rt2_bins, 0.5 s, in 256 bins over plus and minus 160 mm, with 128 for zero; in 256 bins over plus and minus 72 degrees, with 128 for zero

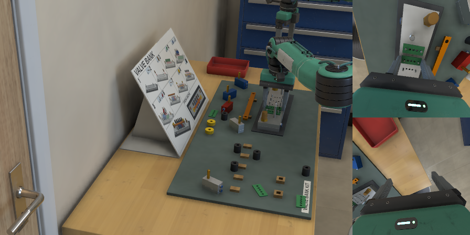R 704 -51 151, 0 0 -100, 0 -100 0, 110. L 551 339 52, 1 0 -100, 95 30 1, 53. Base. Camera -92 1880 837, 50 -74 -46, -82 -57 2

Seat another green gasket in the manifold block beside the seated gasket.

0 128 128 128 128 128 128 0 127 128 128 127 128 128 97 128 128 128
